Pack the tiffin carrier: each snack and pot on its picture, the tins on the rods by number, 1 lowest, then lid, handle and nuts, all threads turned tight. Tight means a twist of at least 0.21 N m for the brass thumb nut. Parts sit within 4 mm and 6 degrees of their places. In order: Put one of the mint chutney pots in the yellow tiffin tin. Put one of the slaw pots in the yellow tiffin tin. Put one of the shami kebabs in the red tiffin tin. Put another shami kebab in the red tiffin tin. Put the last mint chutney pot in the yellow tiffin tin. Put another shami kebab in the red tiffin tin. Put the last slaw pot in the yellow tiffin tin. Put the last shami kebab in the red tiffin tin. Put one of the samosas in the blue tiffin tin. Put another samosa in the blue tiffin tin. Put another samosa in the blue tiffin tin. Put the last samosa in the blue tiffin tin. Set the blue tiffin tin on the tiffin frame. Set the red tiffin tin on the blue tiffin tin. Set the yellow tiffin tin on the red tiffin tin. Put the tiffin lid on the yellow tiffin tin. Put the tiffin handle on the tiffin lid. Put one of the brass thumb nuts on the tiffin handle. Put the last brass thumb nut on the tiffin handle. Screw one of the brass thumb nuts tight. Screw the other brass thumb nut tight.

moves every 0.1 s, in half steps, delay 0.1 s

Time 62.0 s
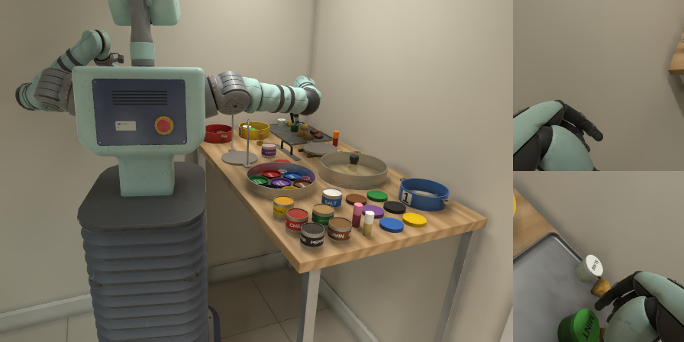C523 R545617671509600502479500598031t513509605i513569605m505537563e543571574 L373574607500600500497500400027t513488604i513433606m506463562e313574571

hold
hold
hold
Rt500505500i500495500
hold
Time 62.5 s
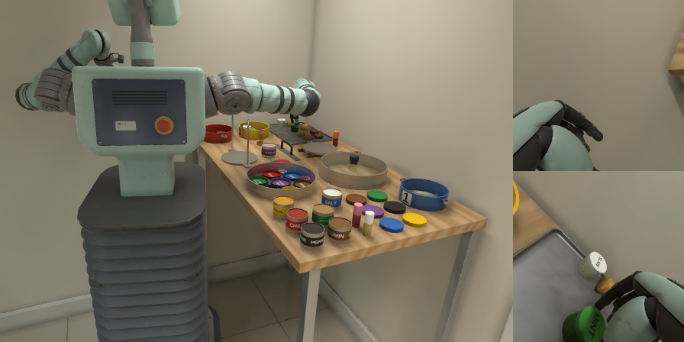C523 R545619671509600502479500598031t513510605i513569605m505537563e543573574 L373574607500600500497500400027t513488604i513433606m506463562e313574571

Rt500505500i500495500
Rt500504500i500495500
Rt500504500i500495500
Rt500504500i500495500
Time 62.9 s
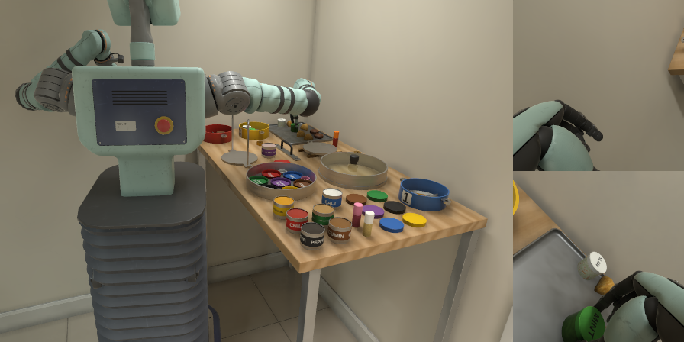C523 R545619671509600502479500598023t513515605i513563605m505537563e543573574 L373574607500600500497500400027t513488604i513433606m506463562e313574571

Rt500503499i500497499m500500499
Rt500505499i500495499m500500497
R495490497500498500500i500496499
R492476495500496500500t500507499i500494499m500500497
R479458492500490500500t500506499m500500497
